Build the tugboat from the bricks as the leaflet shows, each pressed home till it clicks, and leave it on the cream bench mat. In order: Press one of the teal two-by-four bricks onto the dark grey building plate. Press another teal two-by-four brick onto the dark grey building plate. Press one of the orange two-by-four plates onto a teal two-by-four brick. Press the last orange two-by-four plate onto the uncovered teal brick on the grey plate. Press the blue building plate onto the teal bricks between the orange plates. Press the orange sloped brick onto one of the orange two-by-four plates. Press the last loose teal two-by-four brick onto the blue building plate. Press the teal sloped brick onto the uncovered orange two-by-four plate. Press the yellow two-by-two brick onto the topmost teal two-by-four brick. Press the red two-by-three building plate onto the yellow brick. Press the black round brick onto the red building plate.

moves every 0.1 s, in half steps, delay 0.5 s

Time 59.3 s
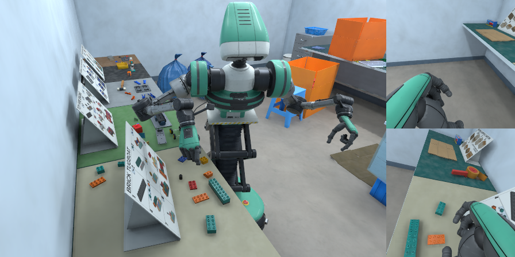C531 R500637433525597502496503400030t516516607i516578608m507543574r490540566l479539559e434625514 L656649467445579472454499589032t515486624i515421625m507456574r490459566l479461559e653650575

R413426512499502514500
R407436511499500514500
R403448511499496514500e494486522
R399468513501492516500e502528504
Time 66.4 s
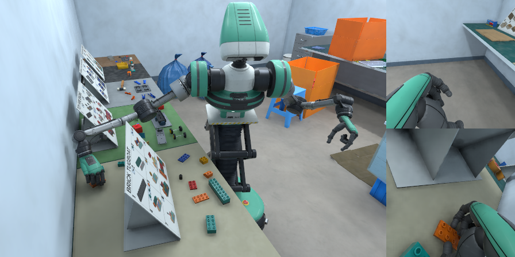C531 R392686444493599493573500432016t517523607i518565609m507543574r490540566l479539559e436631516 L656649467445579472454499589032t515486624i515421625m507456574r490459566l479461559e653651575

R500466500t500508496m500500497l500500498
R504440498498502500500m500500497r500500497l500500498
R515422493
R525412486498502500500m500500497r500501497l500501498
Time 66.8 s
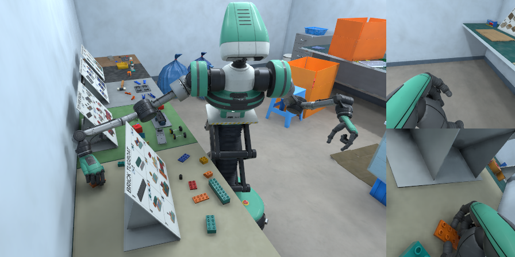C531 R392687445493599493573500432015t517524607i518566608m507543571r490540563l479539557e436631516 L656649467445579472454499589032t515486624i515421625m507456574r490459566l479461559e653651575

R536404479496504500500
R542400475496506500500
R546398473494506502500m500501498r499501499l500501499
R546398473494506502500
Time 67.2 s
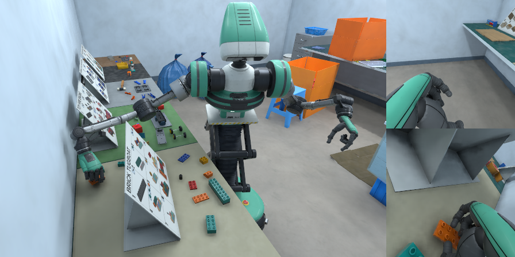C531 R392678444492599492573500431015t517525607i518566609m507543567r490540560l479540554e435631519 L656649467445579472454499589032t515486624i515421625m507456574r490459566l479461559e653651575

R548400473494506502500
R548400471496506500500m500501499r500501499l500501499
R548402471496506500500
R552404474496508500500
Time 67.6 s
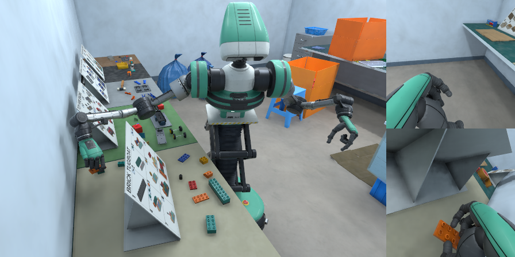C531 R399659440491599490570499429015t517525607i518566609m507544565r490541557l479540552e434630522 L656649467445579472454499589032t515486624i515421625m507456574r490459566l479461559e653651575

R556408474496508500500
R564410475496508500500
R572418475498508500500
R584432476500510498500
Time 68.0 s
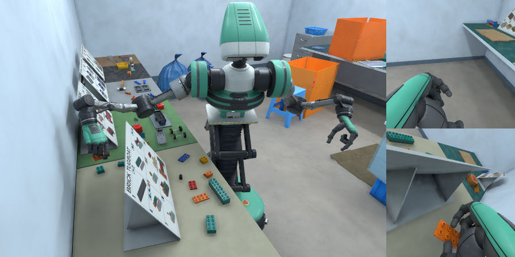C531 R409638434489599487567498426016t517525607i518566609m507545563r490542556l478542551e433626519 L656649467445579472454499589032t515486624i515421625m507456574r490459566l479461559e653651575

R594450479502510496500
R603474484504510494500
R607502490506508494500
R607526494506508494500
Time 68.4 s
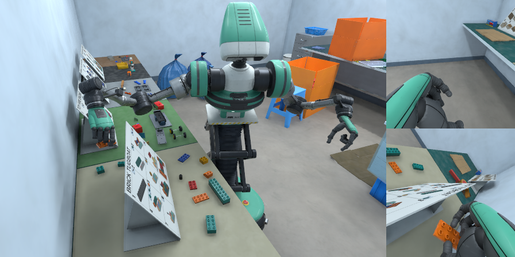C531 R421619429488598486563497422016t517525607i518566609m507545563r490542556l478542551e432619515 L656649467445579472454499589032t515486624i515421625m507456574r490459566l479461559e653651575

R603542495507506492500
R601550495506506494500
R599554495506506494500
R597558493504506496500
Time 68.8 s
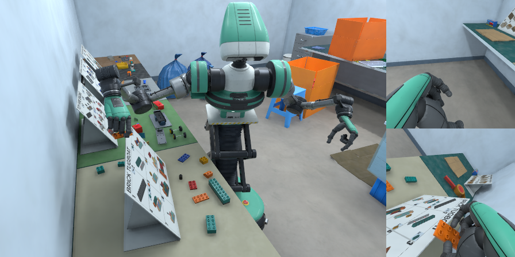C531 R444611425488599490556498418016t517525607i518566609m507545563r490542556l478542551e434618510 L656649467445579472454499589032t515486624i515421625m507456574r490459566l479461559e653651575

R595560493502504498500
R595562493500504498500
R593564493500504498500
R593566493
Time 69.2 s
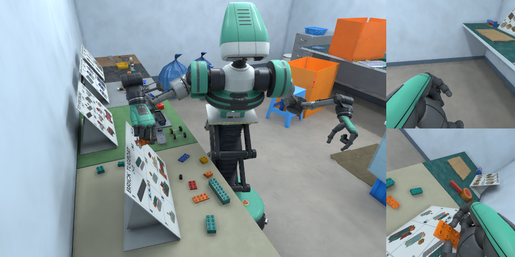C531 R463619425491599494553500415016t517525607i518566609m507545563r490542556l478542551e437625508 L656649467445579472454499589032t515486624i515421625m507456574r490459566l479461559e653651575

R591568493500502500500
R591568493500504502500
R589570492
R589570492498502500500
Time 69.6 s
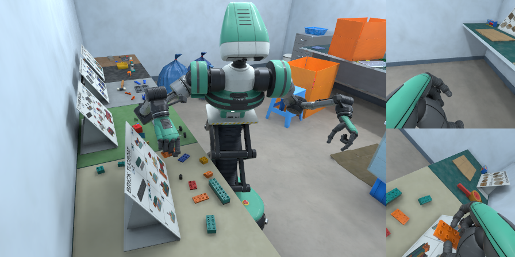C531 R482631423493600496550500413016t517525607i518566609m507545563r490542556l478542551e442632506 L656649467445579472454499589032t515486624i515421625m507456574r490459566l479461559e653651575

R589572492498502500500
R587570492498504502500
R583570494
R573566495498502502500
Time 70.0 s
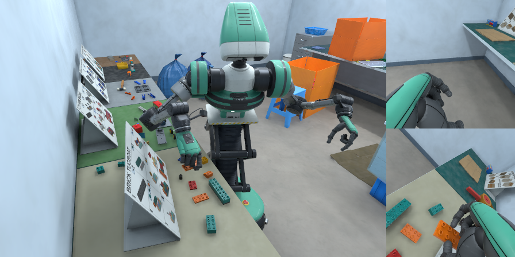C531 R501645422492600497548501412016t517525607i518566609m507545563r490542556l478542551e449639502 L656649467445579472454499589032t515486624i515421625m507456574r490459566l479461559e653651575

R558558496
R540548497
R520542497
R506528498
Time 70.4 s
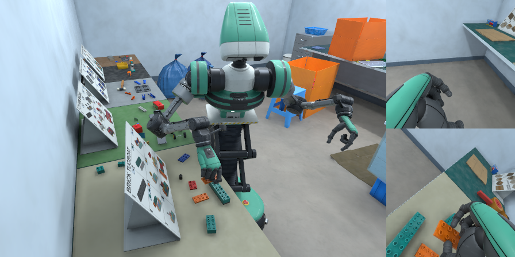C531 R521661420491600496546501411016t517525607i518566609m507545563r490542556l478542551e459646499 L656649467445579472454499589032t515486624i515421625m507456574r490459566l479461559e653651575

R500514500
hold
hold
hold
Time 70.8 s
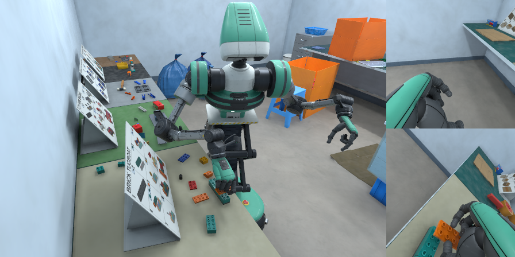C531 R530672419490599496545501411016t517525607i518566609m507545563r490542556l478542551e465651498 L656649467445579472454499589032t515486624i515421625m507456574r490459566l479461559e653651575

hold
hold
R498498502
hold
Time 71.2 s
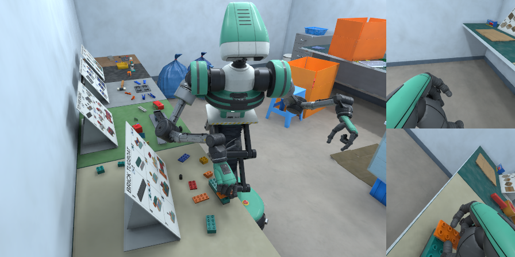C531 R530674419491599495545500411016t517525607i518566609m507545563r490542556l478542551e465651499 L656649467445579472454499589032t515486624i515421625m507456574r490459566l479461559e653651575

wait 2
R502508506500506496500
R503514510499508492500
R503514508499506492500
R502510504
hold
R500504500
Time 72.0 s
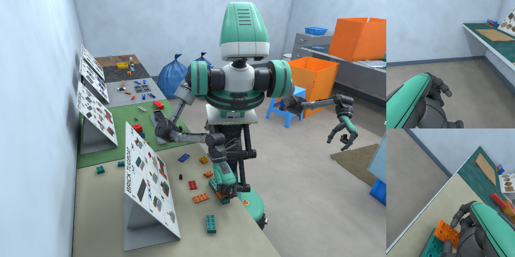C531 R530674419491599495545500411016t517525607i518566609m507545563r490542556l478542551e465651500 L656649467445579472454499589032t515486624i515421625m507456574r490459566l479461559e653651575

hold
hold
hold
hold
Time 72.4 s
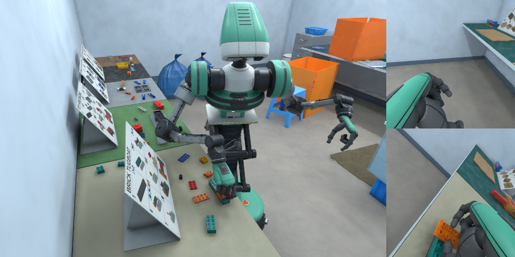C531 R531677421495600495541498409016t517525607i518566609m507545563r490542556l478542551e464653502 L656649467445579472454499589032t515486624i515421625m507456574r490459566l479461559e653651575

R500498498502502498500
R498500498
R496504496
R498506496
R500504498
R502500502
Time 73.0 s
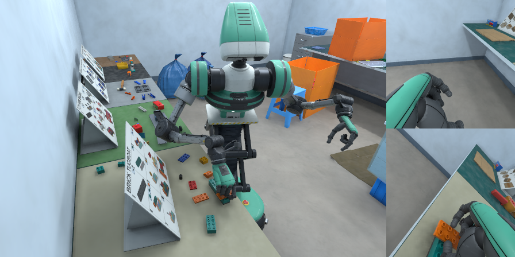C531 R531677421495600495541498409016t517525607i518566609m507545563r490542556l478542551e464653502 L656649467445579472454499589032t515486624i515421625m507456574r490459566l479461559e653651575

R500500504
R498500504
R496500502
R496500500
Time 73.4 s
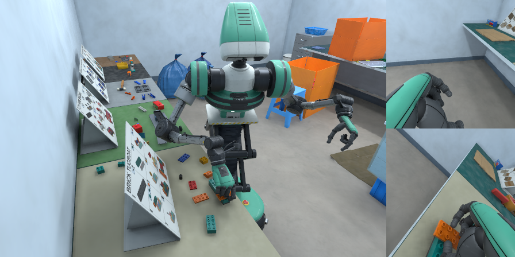C531 R531678420496600496541498409016t517525607i518566609m507545563r490542556l478542551e465653502 L656649467445579472454499589032t515486624i515421625m507456574r490459566l479461559e653651575

R498500496
R502500496
R504500496
R504502500
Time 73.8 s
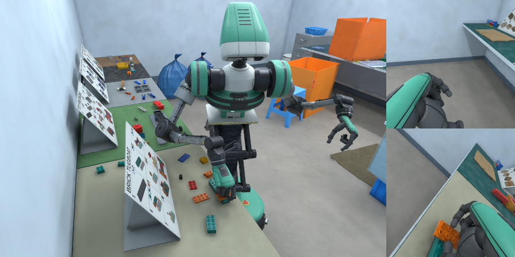C531 R531678420496600496541498409016t517525607i518566609m507545563r490542556l478542551e464653502 L656649467445579472454499589032t515486624i515421625m507456574r490459566l479461559e653651575

R502506502
R500510504
R498514502
R500518502t501506498i501489495r500501500
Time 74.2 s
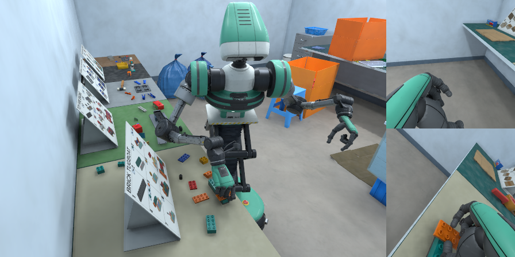C531 R531678420496600496541498409016t517525607i518566609m507545563r490542556l478542551e465653502 L656649467445579472454499589032t515486624i515421625m507456574r490459566l479461559e653651575

R500522502
R500522502
R498526502
R498528502
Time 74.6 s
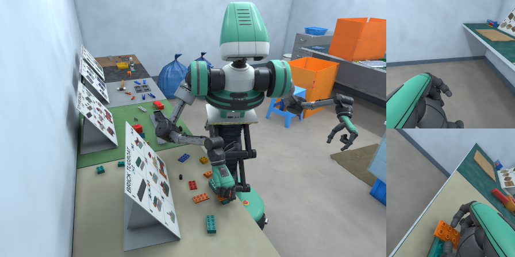C531 R531678420496600496541498409016t517525607i518567609m507545563r490542556l478542551e464653502 L656649467445579472454499589032t515486624i515421625m507456574r490459566l479461559e653650575

Rt501507498i502490496
R500502500
hold
hold
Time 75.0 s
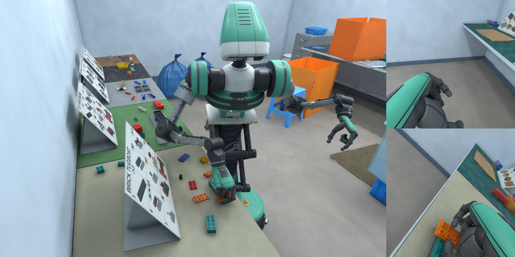C531 R531679420496600495541497409016t517525606i517567608m507545563r490543556l478542551e465653503 L656648467445579472454500589032t515486624i515421625m507456574r490459566l479461559e653650575

hold
hold
R500502500
Lt500501500i500498500
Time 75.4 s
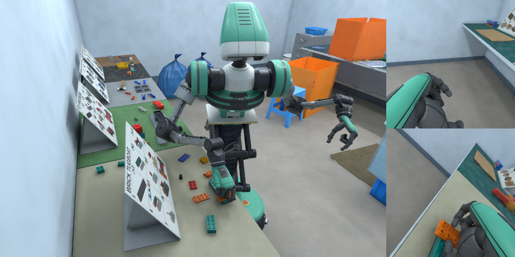C531 R531679420496600497541499409016t517525606i518567608m507545563r490543556l478542551e465653502 L656649467445579472454499589032t515486624i515421625m507456574r490459566l479461559e653651575

Lt500506501i500492501
Lt500515501i500483501
Lt500521499i500479499
Lt500519498i500483498
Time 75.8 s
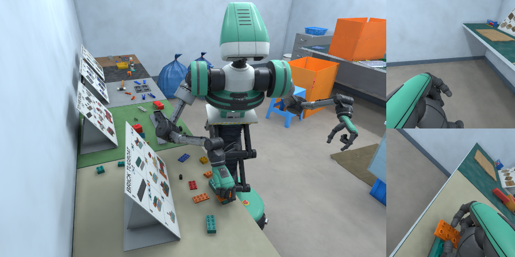C531 R531679420496600496541499409016t517525607i518567608m507545563r490543556l478542551e465653502 L656649467445579472454499589032t515486624i515421625m507456574r490459566l479461559e653651575

hold
hold
hold
hold
hold
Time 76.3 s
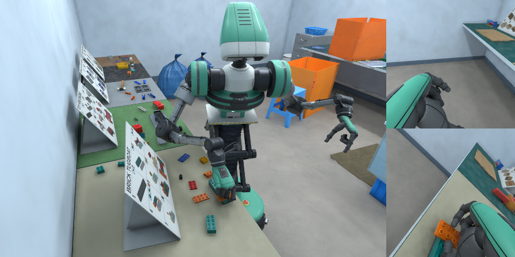C531 R531679420496600496541498409016t517525607i518567608m507545563r490543556l478542551e465653502 L656649467445579472454499589065t515507624i515398625m507456574r490459566l479461559e653651575

hold
R500504502t501505498i501493497
Rt500501500i500498500
Rt500499500i500501500
R500502502t500498500i500502500
Rt500497500i500503500
R498496502t500496501i500503500
R498476500t499492501i499507499m500499503r500499502l500499501
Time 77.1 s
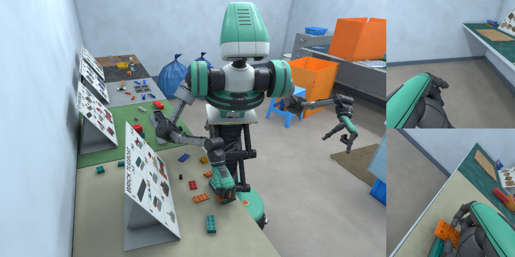C531 R531679420496600496541498409016t517525606i518568608m507545563r490543556l478542551e465653502 L656649467445579472454499589070t515512623i515396624m507456574r490459566l479461559e653651575

R496450500500500498500t499490501i499508499m500499506r500500504l501498505
R478430500503506490500t499495500r500499504l500499503
R456420503505512482500i499503500m500500506r500497504l501498505
R439412506508516477500t500501500m500500505r500498504l500499504
R433406507510518473500m500499505r500498503
R431404509508518471500r500500502l500500502
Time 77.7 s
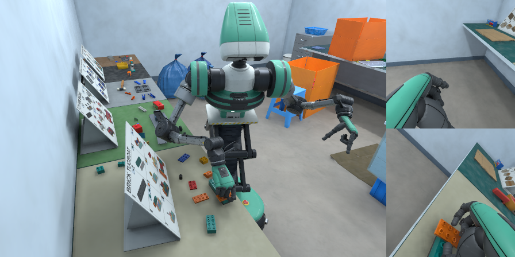C531 R530674420496600497541498409028t516517607i517575608m507544566r490542558l478541553e464652501 L656649467445579472454499589070t515512623i515396624m507456574r490459566l479461559e653651575

R429406511506520470500r500500502
R422416522506524472500l501500501
R415434534506528476500r500500502
R418478550505530486500
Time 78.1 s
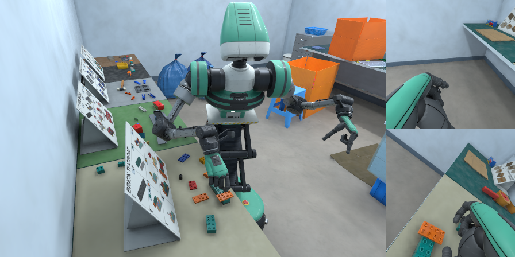C531 R522660421509600500533497405030t516516607i516578607m507544572r490540563l478539558e458649502 L656649467445579472454499589070t515512623i515396624m507456574r490459566l479461559e653651575

R425520563504530496500
R433540563504528500500e483524597
R440536554504524500500
R447524540504520496500
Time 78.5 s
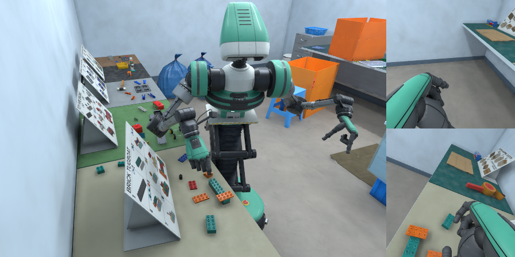C531 R505640426531595501514496401030t516516607i516578608m507543574r490540565l479539559e451646508 L656649467445579472454499589070t515512623i515396624m507456574r490459566l479461559e653651575

R456516527502516496500
R473508514
R490504505502502500500
R500500500502500500500
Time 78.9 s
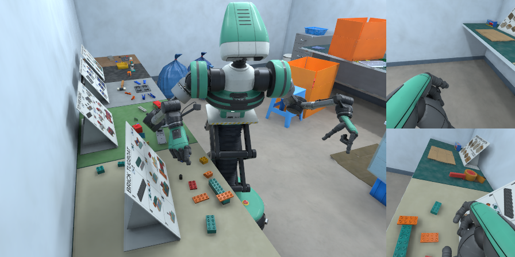C531 R492644436533594497496498400030t516516607i516578607m507543574r490540566l479539559e447650526 L656648467445579472454499589070t515512623i515396624m507456574r490459566l479461559e653650575

hold
R500500500
hold
hold
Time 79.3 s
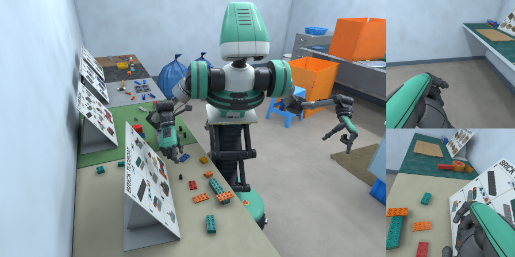C531 R484647441535594494486499401030t516516607i516578607m507543574r490540566l479539559e447652533 L656649467445579472454499589070t515512623i515396624m507456574r490459566l479461559e653650575

hold
B500502496
B500505489
B501509479
B502513470
B502517460
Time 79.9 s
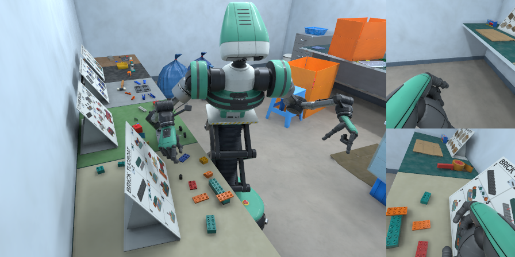C531 R484647441535594495486500401030t516516607i516578607m507543574r490540566l479539559e447652533 L656649467445579472454499589070t515512623i515396624m507456574r490459566l479461559e653650575

B502520451
B503524443
B504527436
B504530430
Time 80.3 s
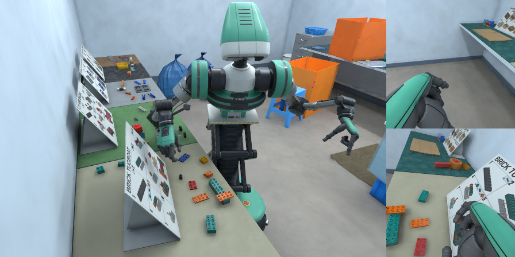C531 R481647445534594493481500402030t516516607i516578607m507543574r490540566l479539559e450652538 L654648462444579475459500591070t515512623i515396624m507456574r490459566l479461559e657650569

B505532424
B505534420
B506535417
B506536415
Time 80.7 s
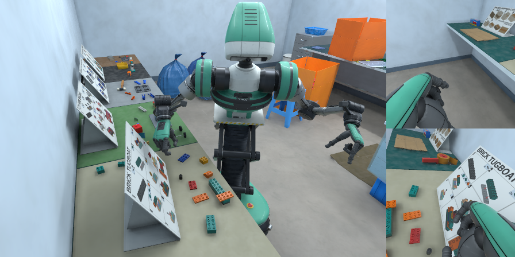C531 R475647456533594488466500406030t516516607i516578608m507543574r490540566l479539559e458652554 L648648446441579484473500596070t515512623i515396624m507456574r490459566l479461559e668650552

B506537413
B505536414
B505536416
B505535419
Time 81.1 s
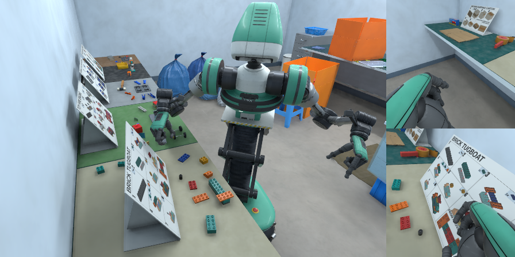C531 R468647474529594481446500416030t516516607i516578607m507543574r490540566l479539559e473652573 L635649426438579498496499600070t515512623i515396624m507456574r490459566l479461559e678650525

B505533422
B505530427
B504528433
B503526440
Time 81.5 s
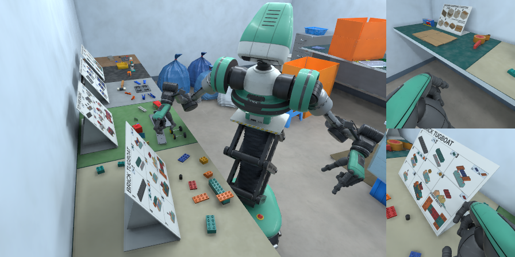C531 R467647495524594474427500432030t516516607i516578608m507543574r490540566l479539559e495652590 L616649407440579513520499598070t515512623i515396624m507456574r490459566l479461559e682650493

B503522448
B503518456
B502515465
B501511475
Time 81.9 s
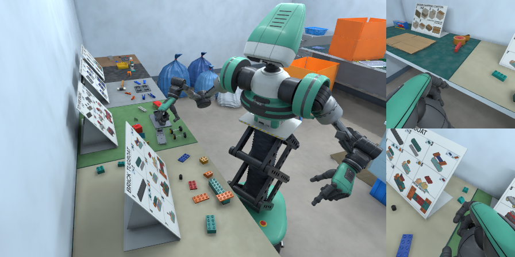C531 R469647513518594470414500449030t516516607i516578607m507543574r490540566l479539559e517652599 L596649396444579525540499592070t515512623i515396624m507456574r490459566l479461559e678650466

B500506485
hold
hold
hold
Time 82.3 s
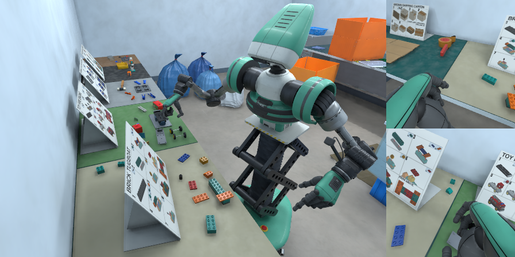C531 R472647523514594468408500460030t516516607i516578607m507543574r490540566l479539559e531652603 L583649390448579532552499585070t515512623i515396624m507456574r490459566l479461559e674650449

hold
hold
hold
hold
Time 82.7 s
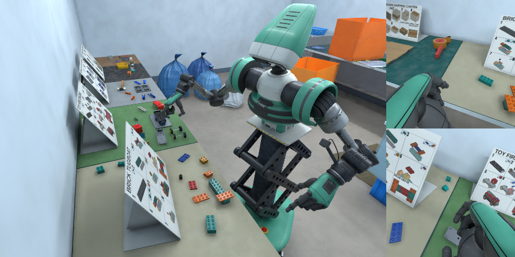C531 R473647526513594467407500463030t516516607i516578607m507543574r490540566l479539559e534652604 L580648390448579534554499584070t515512623i515396624m507456574r490459566l479461559e673650446

hold
hold
hold
L491502503498508499500t500493501i500503501
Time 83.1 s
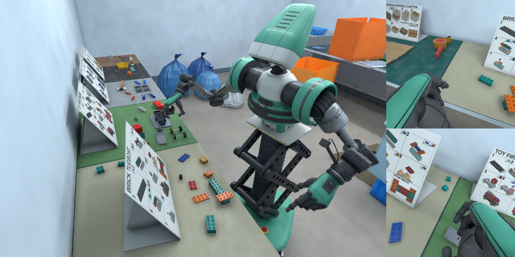C531 R473647526513594468407500463030t516516607i516578607m507543574r490540566l479539559e534652604 L580649390448579534554499584070t515512623i515396624m507456574r490459566l479461559e673650446

L478504507498516496500t500487501i500508501
L467506509496524495500t500486500i500512501
L461508512494530494500t500488495i500511497
L456508516494536494500t500489488i500510491
L452508518494538494500t501488484i501511484
L450508517492538494500t501491493i500507494
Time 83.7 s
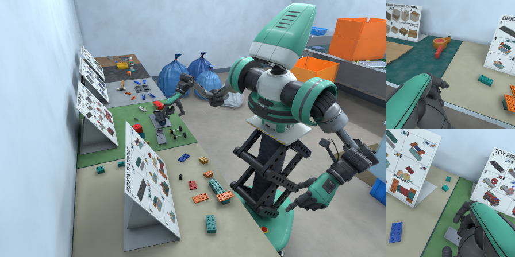C531 R473647526513594468407500463030t516516607i516578607m507543574r490540566l479539559e534652604 L579649391451580536559500581061t515505624i515400626m507456574r490459566l479461559e672650444

L450510517491538496500t500491499i501511495m500500498r500500498l500500499
L449510519491538496500t500499497i500502495m499500500r500501500l500500501
L449510521491540496500t499498498i500503499l501500500
L449510521491540496500t500491496i501507499m500500498r500500498l501500498
